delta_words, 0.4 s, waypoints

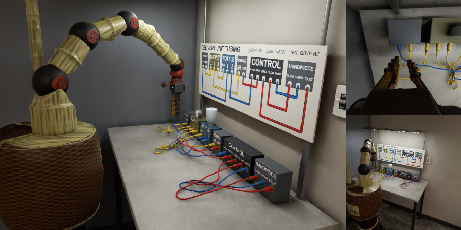R 28 397 1565, 1 100 1, 33 1 -94, 24. Base. Camera 516, 0 26 97, 100 -2 0

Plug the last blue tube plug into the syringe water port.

R left 3 up 59 near 135 cw 2 B500500500
